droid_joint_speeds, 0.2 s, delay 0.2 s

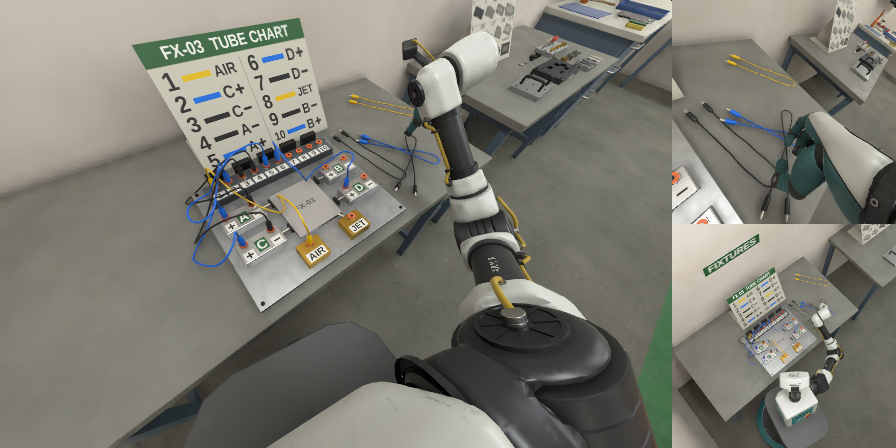R joints 41 48 109 31 -109 62, 521 -479 135, 12 20 -97, 58 -81 -10, 11, tips 18 28 106, 18 66 108, 6 44 74, -10 40 66, -21 39 59. Torso joints 208. Base. Head -27 48. Camera 143 -45 486, 46 -30 -84, -45 -89 7

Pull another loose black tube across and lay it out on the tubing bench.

[-0.01, 0.02, -0.01, 0.03, 0.03, 0.01, 0.88, 0.000, 0.000, 0.000, 0.000, 0.000, 0.000, 0.000, 0.000, 0.000, 0.000, 0.000, 0.000, 0.000, 0.000, 0.000, 0.000, -0.001, -0.007, -0.02, 0.00, 0.00]
